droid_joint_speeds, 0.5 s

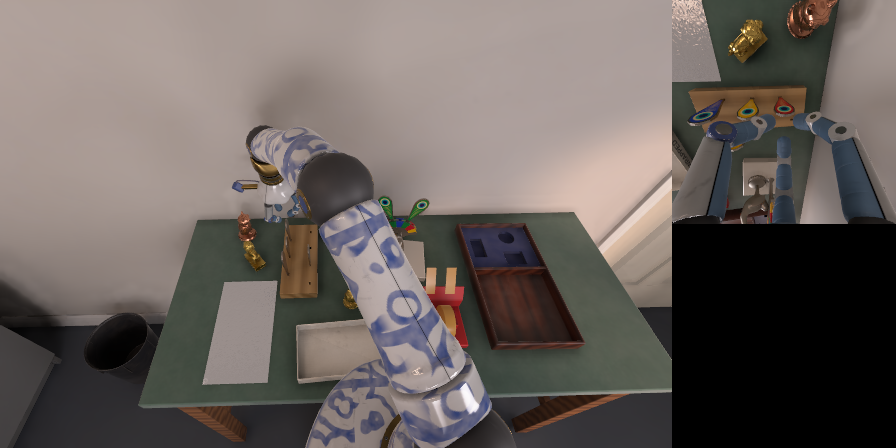R joints -29 54 -2 64 -4 55 59, 621 276 161, 14 -1 -99, 86 -49 12, 24, tips 0 -20 146, 18 10 147, -17 10 147. Torso joints 585. Base. Head -2 50. Camera 17 149 826, 64 -2 -76, -3 -100 0

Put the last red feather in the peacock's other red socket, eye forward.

[0.00, 0.08, -0.01, -0.03, -0.01, -0.03, 0.01, 0.83, 0.000, 0.000, 0.000, 0.000, 0.000, 0.000, 0.000, 0.000, 0.000, 0.000, 0.000, 0.000, 0.000, 0.00, 0.00]
